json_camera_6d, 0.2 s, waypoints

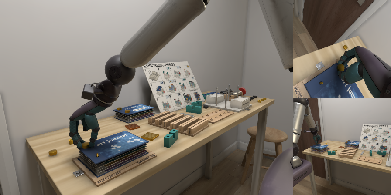R -172 132 535, 3 98 21, -95 -4 32, 15, tips 10 33 123, 24 62 124, 7 64 125, -10 42 56, -22 42 51. Base. Camera 298, -3 -98 -21
{"arm": {"position": [-0.172, 0.132, 0.535], "rotation": [-0.317, 0.206, -0.926, -0.948, -0.037, 0.317], "gripper": 0.015, "thumb": [0.010, 0.033, 0.123], "index": [0.024, 0.062, 0.124], "middle": [0.007, 0.064, 0.125], "ring": [-0.010, 0.042, 0.056], "little": [-0.022, 0.042, 0.051]}, "base": [0.000, 0.000, 0.000]}

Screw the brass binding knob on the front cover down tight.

{"arm": {"position": [-0.173, 0.131, 0.535], "rotation": [-0.360, 0.211, -0.909, -0.932, -0.049, 0.358], "gripper": 0.001, "thumb": [0.024, 0.068, 0.105], "index": [0.021, 0.047, 0.118], "middle": [0.005, 0.044, 0.115], "ring": [-0.010, 0.043, 0.056], "little": [-0.021, 0.042, 0.051]}, "base": [0.000, 0.000, -0.001]}
